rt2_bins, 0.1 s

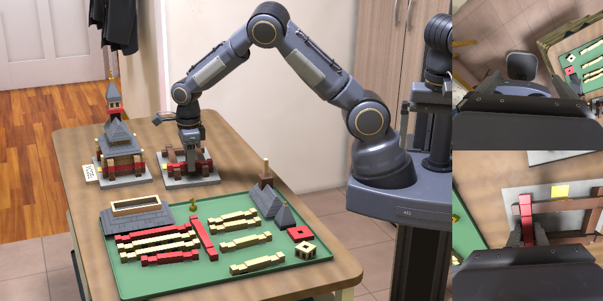R 48 -682 52, 0 0 -100, -89 -45 0, 28. L 373 -58 319, 0 0 -100, 0 -100 0, 110. Base. Camera 1584 -170 838, -88 -23 -42, -25 97 -1

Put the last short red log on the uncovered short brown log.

0 128 128 131 128 128 128 190 128 128 128 128 128 128 0 128 128 128
